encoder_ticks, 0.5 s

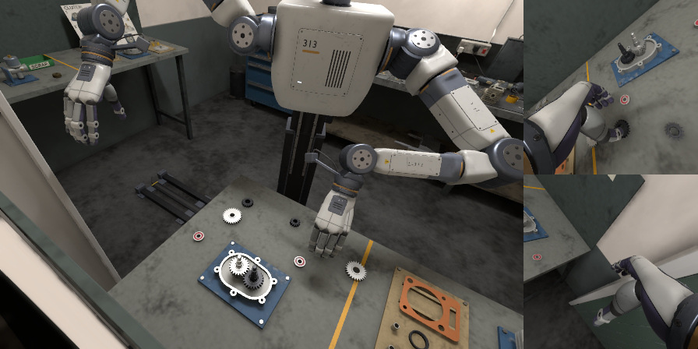R joints 10 138 -44 122 -33 11 156, 389 -489 270, 0 0 -100, 100 0 0, 96, tips 15 -12 123, 21 106 124, 4 106 125, -13 107 122, -28 104 102. L joints 58 39 -89 124 23 -76 74, 443 59 69, 1 0 -100, -96 29 -1, 55, tips 14 -11 124, 21 -82 126, 4 -82 126, -12 -82 122, -28 -84 109. Torso joints 779. Base. Camera 843 -54 607, -74 -9 -66, -18 98 7
2157,3620,1550,3440,1667,2176,3821,96,15,-12,123,21,106,124,4,106,125,-13,107,122,-28,104,102,2704,2488,1041,3462,2308,1183,2885,55,14,-11,124,21,-82,126,4,-82,126,-12,-82,122,-28,-84,109,779,0,0,2048

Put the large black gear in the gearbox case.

2157,3622,1550,3441,1667,2175,3821,96,15,-12,123,21,106,124,4,106,125,-13,107,122,-28,104,102,2662,2528,1028,3471,2261,1204,2905,56,14,-12,124,21,-82,126,4,-82,126,-12,-82,122,-28,-84,109,779,0,0,2048
